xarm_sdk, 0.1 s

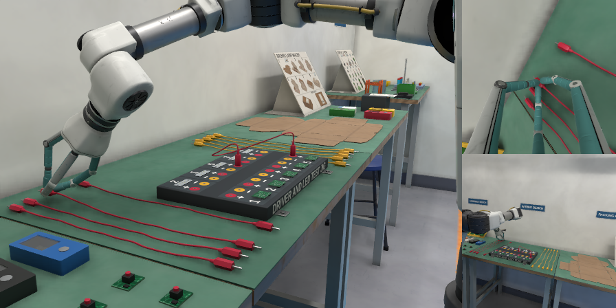R 766 40 827, 69 -2 -72, -72 2 -69, 4, tips 0 -5 197, 9 3 199, -10 3 198. Base. Camera 96 605 1102, 43 -87 -25, -90 -44 1
arm.set_servo_cartesian([766.3, 40.5, 826.5, -136.2, 0.1, -91.6])
arm.set_gripper_position(20)
arm.move_thumb(0.0, -5.4, 197.3)
arm.move_index(9.4, 2.9, 198.6)
arm.move_middle(-9.6, 3.2, 198.5)
base.move(0.0, 0.0, 0.0)

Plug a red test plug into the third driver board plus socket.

arm.set_servo_cartesian([766.0, 39.9, 843.2, -136.2, 0.0, -91.7])
arm.set_gripper_position(0)
arm.move_thumb(0.0, -2.6, 196.3)
arm.move_index(0.1, 0.1, 195.2)
arm.move_middle(-0.4, 0.4, 195.0)
base.move(0.2, 0.0, 0.0)
